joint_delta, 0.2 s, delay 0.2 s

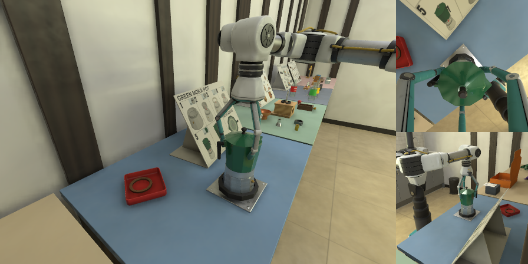R joints 100 31 -89 98 -85 93 56, 499 -35 155, 0 0 -100, -98 -20 0, 93, tips 0 -53 199, 47 27 200, -44 26 199. Torso joints 286. Camera 373 439 419, 46 -78 -41, -86 -51 0

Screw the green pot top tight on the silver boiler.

R508501490502504494850485t500530495i462475491m536479492
